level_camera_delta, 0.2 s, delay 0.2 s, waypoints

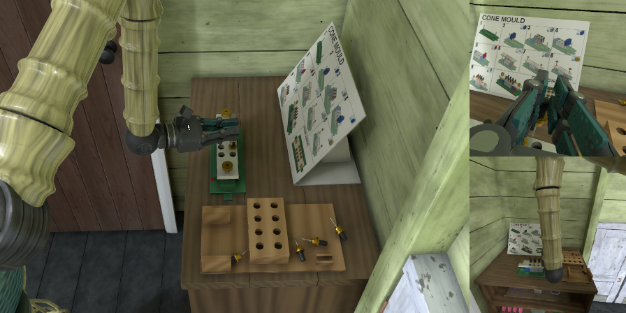R -8 849 864, 95 15 29, 25 22 -94, 11. Base. Camera 1852, 0 74 67, 100 0 0

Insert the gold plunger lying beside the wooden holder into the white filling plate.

R492526509480497481497 B500500500
